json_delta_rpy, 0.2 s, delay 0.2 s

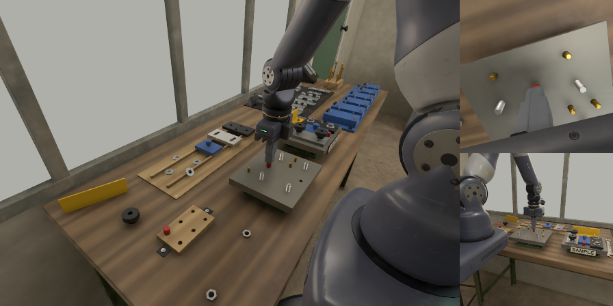R 369 -148 82, 1 0 -100, -2 -100 0, 0. Base. Camera 157 352 438, 48 -69 -54, -81 -58 2

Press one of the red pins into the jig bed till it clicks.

{"arm": {"position": {"x": -0.4, "y": 0.2, "z": -4.2}}}
